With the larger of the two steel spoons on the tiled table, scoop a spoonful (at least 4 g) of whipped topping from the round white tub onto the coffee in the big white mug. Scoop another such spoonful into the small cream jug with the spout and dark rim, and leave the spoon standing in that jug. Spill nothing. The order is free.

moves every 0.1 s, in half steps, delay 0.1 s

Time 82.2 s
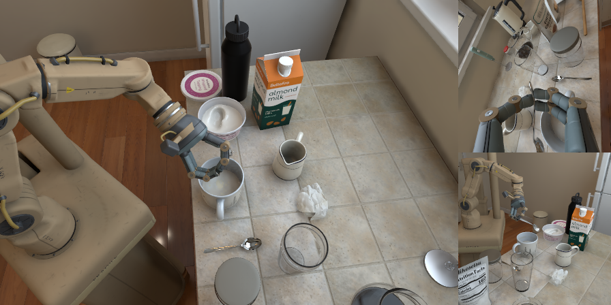C557 R495617319568553449428561468000t500493608i510504609m490504609e418568314

R494520579497496482500
R490522579495494482500
R486522579494490480500
R480522580496486480500
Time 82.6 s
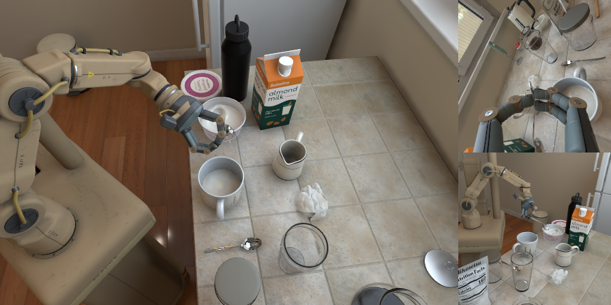C557 R493621337577541451439569462000t500493608i510504609m490504609e421574326

R478522574497486484500
R485514545499492490500
R495504514
hold
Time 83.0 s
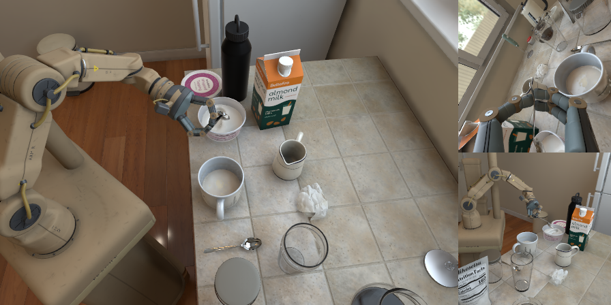C557 R490624348583534455447573457000t500493608i510504609m490504609e420579333

hold
hold
R500500496
hold
